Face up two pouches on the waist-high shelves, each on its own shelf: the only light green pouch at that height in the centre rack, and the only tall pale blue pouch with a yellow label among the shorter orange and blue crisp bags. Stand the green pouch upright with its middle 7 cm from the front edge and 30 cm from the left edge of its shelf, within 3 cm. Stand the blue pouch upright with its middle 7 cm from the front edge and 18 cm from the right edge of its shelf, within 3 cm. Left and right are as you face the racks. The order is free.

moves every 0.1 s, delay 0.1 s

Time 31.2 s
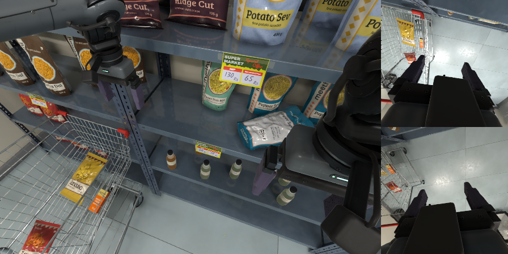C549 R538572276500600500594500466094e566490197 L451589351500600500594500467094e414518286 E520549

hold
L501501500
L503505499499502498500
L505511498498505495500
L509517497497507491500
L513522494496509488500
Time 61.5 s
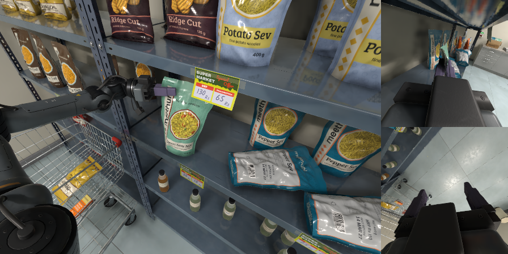C540 R559575235500600500545500411094e524493159 L487576389599498485485499401006e381565325 E563540

hold
hold
hold
hold
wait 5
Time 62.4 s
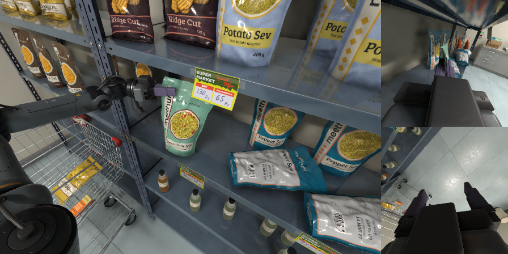C540 R559575235500600500545500411094e524493159 L487576389599498485485499401006e381565325 E563540

hold
hold
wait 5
L498500502500500501540
L498500502500500501540
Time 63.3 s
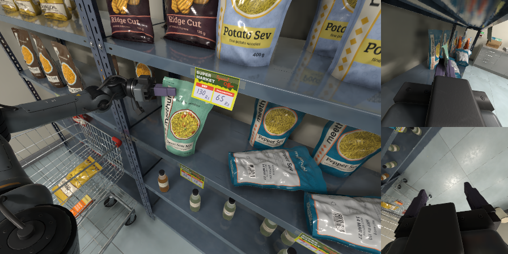C540 R559575235500600500545500411094e524493159 L487576389599498485485499401006e381565325 E563540

L498499502500499500540
L498499503500499500540
L498500502500500500540
L498500502501500501540
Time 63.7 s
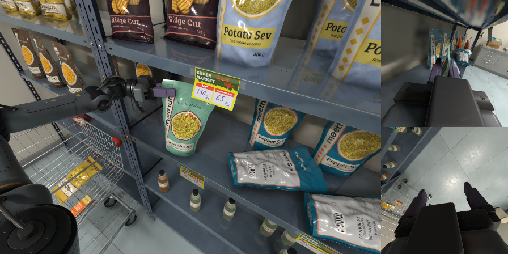C540 R559575235500600500545500411094e525493159 L487576389599498486486498401033e381565325 E563540

L499501502500500501540
L499499502500500500540
L499499502500500500540
L499500502500500500540
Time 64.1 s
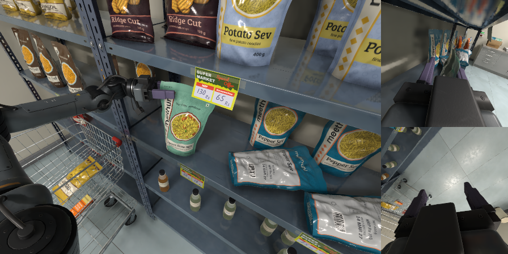C540 R559575235500600500545500411094e525493159 L487576389599498485485499401053e381565325 E563540

L499500502500500500527
hold
hold
hold
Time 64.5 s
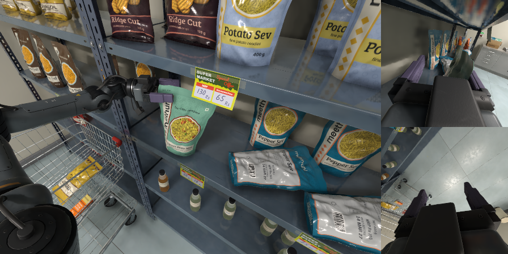C540 R559575235500600500545500411094e525493159 L487576389599498485485499401094e381565325 E563540

hold
hold
hold
hold
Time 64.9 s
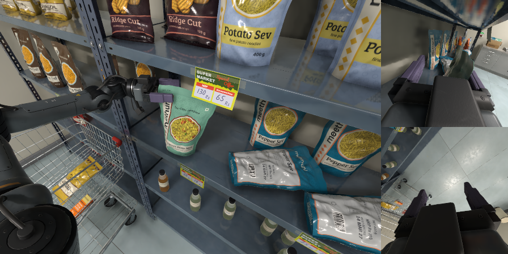C540 R559575235500600500545500411094e525493159 L487576389599498485485499401094e381565326 E563540

hold
hold
hold
hold
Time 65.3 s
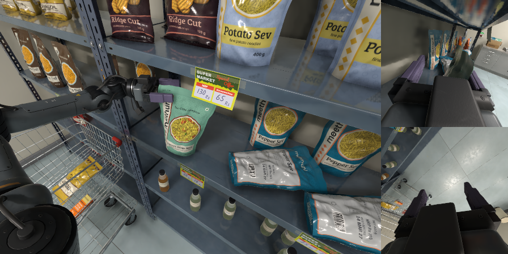C540 R559575235500600500545500411094e525493159 L487576389599498485485499401094e381565325 E563540

hold
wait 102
L499502502500500501492
L499504503
L498505503
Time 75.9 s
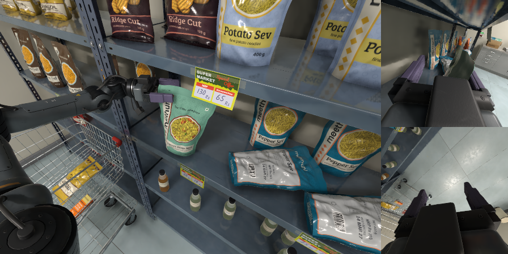C540 R559575235500600500545500411094e525493159 L487576389599498485485499401094e381565325 E563540

L498506503
L498504503500500500492
L498506504
L498506504500499501492
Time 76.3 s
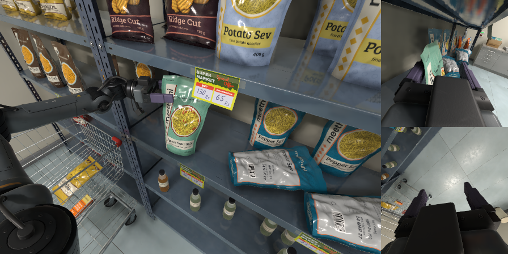C540 R559575235500600500545500411094e525493159 L487578389599498485485499401080e381566326 E563540

L498505504
L497503504500499501492
hold
L497502504499500501492
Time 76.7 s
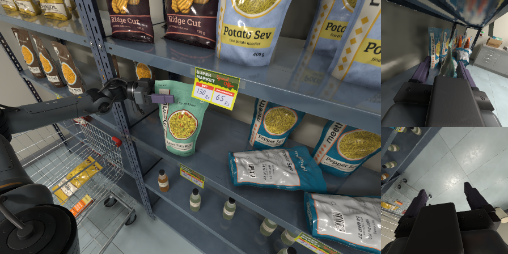C540 R559575235500600500545500411094e524493159 L486579389599498485485499401064e381566326 E563540

hold
L498501505500499500492
hold
L497502504500499501492
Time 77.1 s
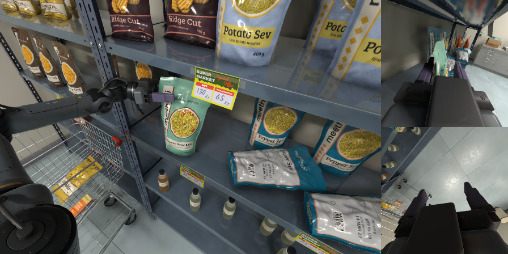C540 R559575235500600500545500411094e525493159 L487579389599497485485499401049e381566326 E563540

L497502504
L497501504499499501492
hold
hold
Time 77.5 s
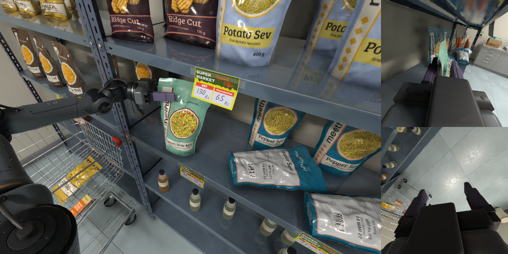C540 R559575235500600500545500411094e524493159 L487579389599498485485499401033e381566326 E563540

hold
hold
hold
hold
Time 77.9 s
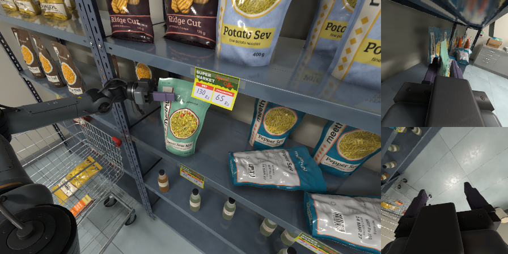C540 R559575235500600500545500411094e524493159 L487580389599498485485498401033e381566326 E563540

hold
hold
hold
hold
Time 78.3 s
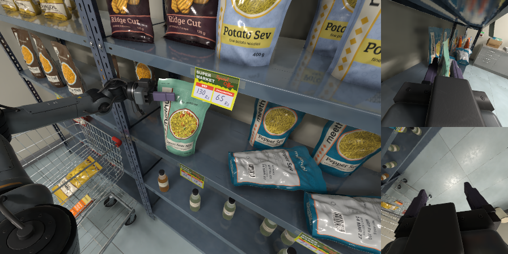C540 R559575235500600500545500411094e524493159 L487580389599498485485498401033e381566326 E563540

hold
hold
hold
hold
hold
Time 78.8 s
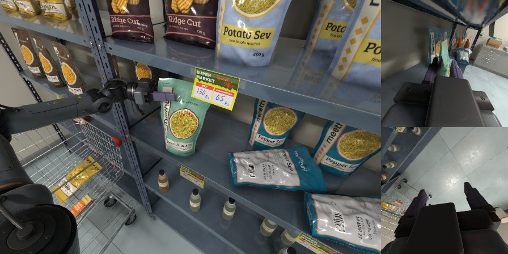C540 R559575235500600500545500411094e524493159 L487580389599498485485498401033e381566326 E563540

hold
hold
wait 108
L497500503501500500540
L497500503501500500540
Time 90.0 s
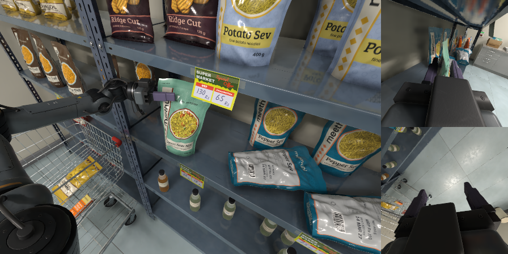C540 R559575235500600500545500411094e524493159 L487580389599498485485499401033e381566326 E563540

L497501504500499501540
L497501505499499501540
L497500504500499500540
L497500504500499500537
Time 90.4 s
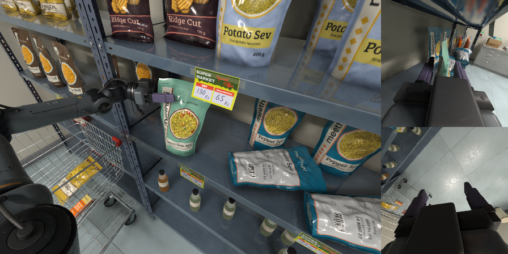C540 R559575235500600500545500411094e524493159 L487580389599498485485499401057e381566326 E563540

hold
L497501503500500501500
hold
hold
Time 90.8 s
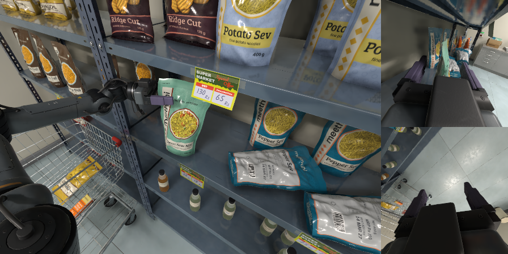C540 R559575235500600500545500411094e524493159 L487580389599498485485499401092e381566326 E563540

hold
L498500505500497500500
L498500506500494501500
L499500503500494501500
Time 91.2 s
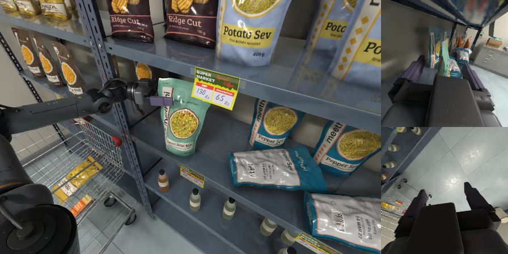C540 R559575235500600500545500411094e525493159 L486580389599498488488499401094e380565324 E563540

L501501500500494500500
L502501499500495500500
hold
hold
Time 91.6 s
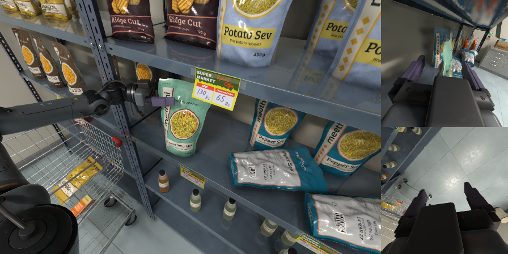C540 R559575235500600500545500411094e525493159 L487580390600499495495499400094e379563323 E563540

hold
L500500500
hold
L495499502500499500500
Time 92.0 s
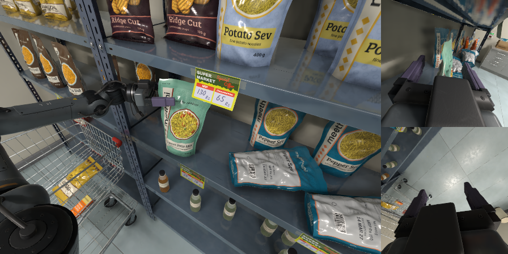C540 R559575235500600500545500411094e525493159 L487580390600499496496499400094e379563322 E563540

L487498503500497501500
L480498504500495503500
L475498506500494504500
L474497507500492504500
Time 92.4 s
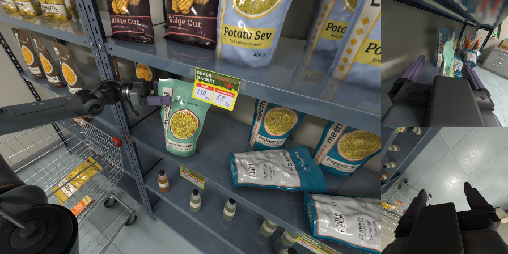C540 R559575235500600500545500411094e525493159 L480579391600502501501499400094e376560317 E563540

L475496508500489503500
L477496508501486501500e490487478
L480495509501484499500e491488478
L479496500501488499500
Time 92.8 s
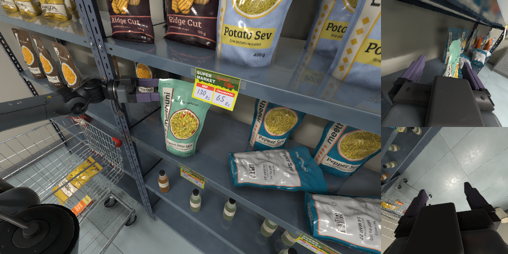C540 R559575235500600500545500411094e525493159 L470577394598505517517499401094e372556310 E563540

L475498486500494500500
L477500471500502500500
L484502459500510500500
L500500454500513499500
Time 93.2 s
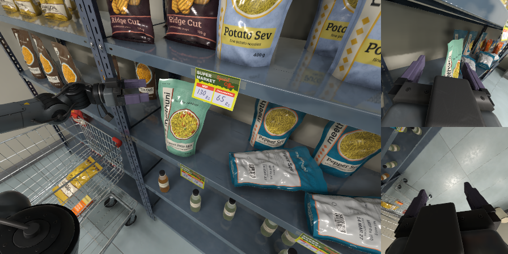C540 R559575235500600500545500411094e525493159 L460577389596504526526500403094e367553298 E563540

L519499455500514499500
L531498455500514498500
L533497456500513498500
L532497456501513498500
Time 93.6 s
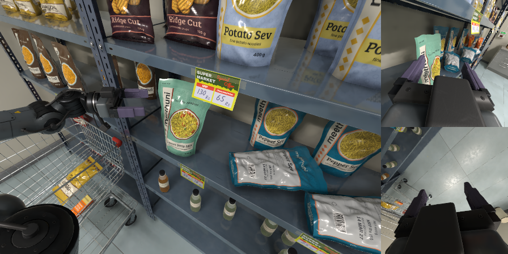C540 R559575235500600500545500411094e525493159 L466576369600502507507500400094e366553292 E563540

L532498456501513498500
L534498458500514499500e506496514
L537499462500515499500e509496523
L539500464500515500500
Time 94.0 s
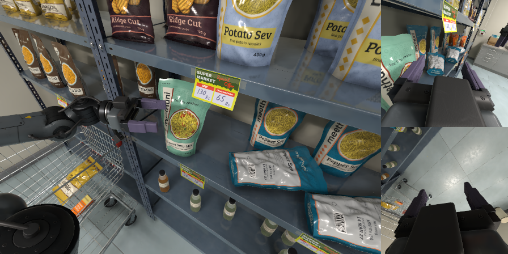C540 R559575235500600500545500411094e525493159 L481575350599500487487500401094e367551295 E563540

L539500464500515500500
L538500464500514500500
L538500465500512500500
L538499465500511500500
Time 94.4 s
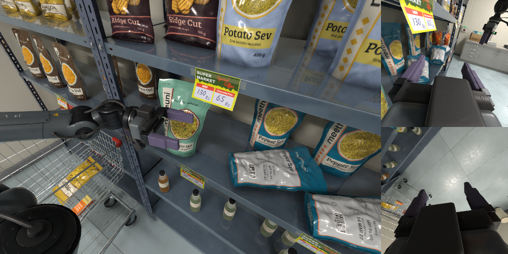C540 R559575235500600500545500411094e525493159 L501575332593500463463501407094e375553313 E563540

L538500466500510500500
L539500466500509500500
L539500466500509500500
L539500467500508500500
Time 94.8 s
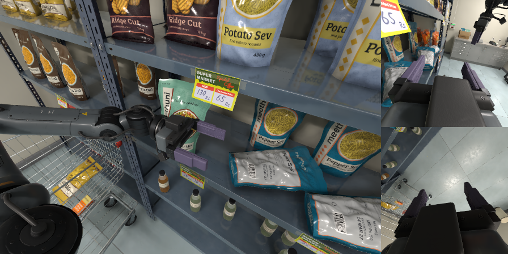C540 R559575235500600500545500411094e525493159 L516575318587499451451501413094e383556325 E563540

L539500467500507500500
L539500468500505501500
L540500469
L541500470
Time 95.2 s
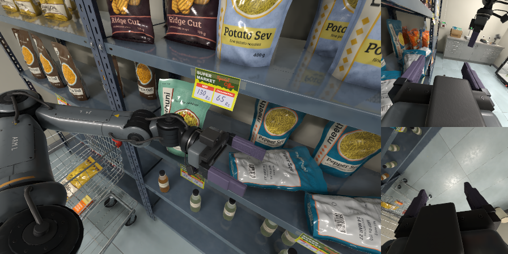C540 R559575235500600500545500411094e525493159 L534575303581500441441500419094e399566341 E563540

L541500469
L541500470
L541500470
L537500472e555521508
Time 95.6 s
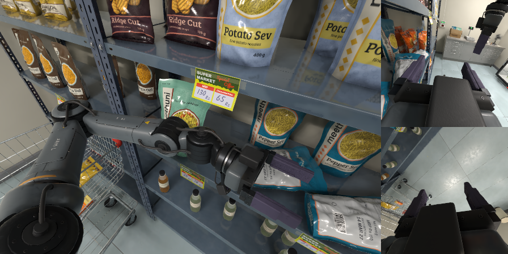C540 R559575235500600500545500411094e525493159 L552575289581500441441500419094e422580352 E563540

L532500476
L521500485
L508501495
L501501501
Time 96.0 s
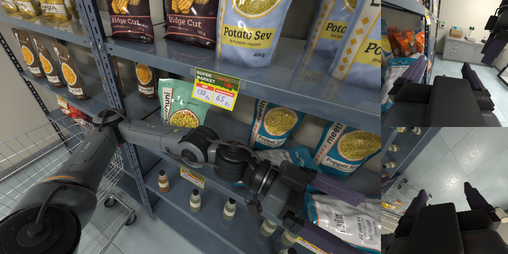C540 R559575235500600500545500411094e524493159 L565575279581500441441500419094e442588354 E563540

hold
hold
hold
hold
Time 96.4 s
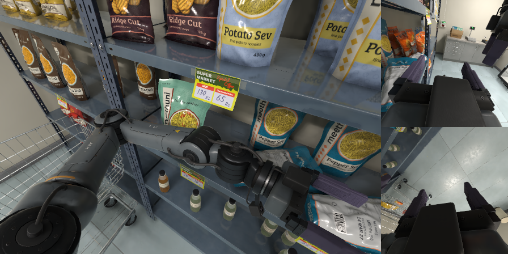C540 R559575235500600500545500411094e525493159 L566575279581500441441500419094e443588354 E563540

L500500500 B502497500
B504492500
B507486500
B511480500
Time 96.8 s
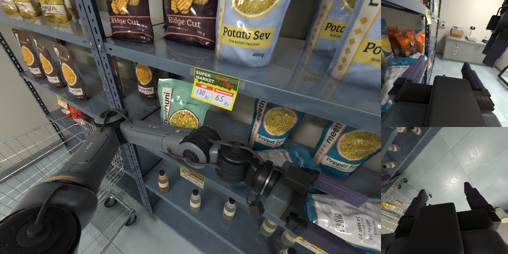C540 R559575235500600500545500411094e525493159 L566575279581500441441500419094e443588354 E563540

B514475500
B516470500
B518465500
B521461500
